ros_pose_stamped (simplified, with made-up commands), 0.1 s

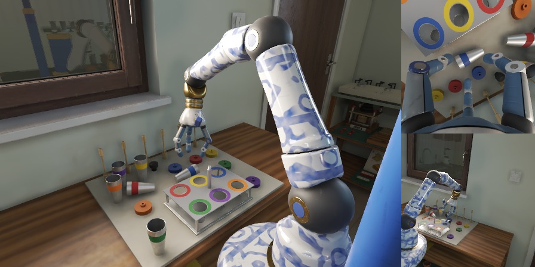R 511 -40 116, -15 23 -96, 85 52 -1, 65, tips 0 -40 147, 35 20 147, -35 20 147. Base. Camera -76 410 522, 69 -59 -42, -65 -76 0
pose: {position: {x: 0.5106, y: -0.0396, z: 0.1160}, orientation: {x: -0.484, y: -0.864, z: -0.063, w: 0.121}}
gripper: {position: 0.0646}
thumb: {thumb_x: 0.0000, thumb_y: -0.0402, thumb_z: 0.1471}
index: {index_x: 0.0353, index_y: 0.0201, index_z: 0.1469}
middle: {middle_x: -0.0347, middle_y: 0.0200, middle_z: 0.1471}
base: {forward: 0.0000, left: 0.0000, turn_left: 0.000}

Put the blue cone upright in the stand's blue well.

pose: {position: {x: 0.5103, y: -0.0436, z: 0.1146}, orientation: {x: -0.552, y: -0.824, z: -0.059, w: 0.116}}
gripper: {position: 0.0648}
thumb: {thumb_x: 0.0000, thumb_y: -0.0403, thumb_z: 0.1470}
index: {index_x: 0.0355, index_y: 0.0201, index_z: 0.1468}
middle: {middle_x: -0.0349, middle_y: 0.0200, middle_z: 0.1470}
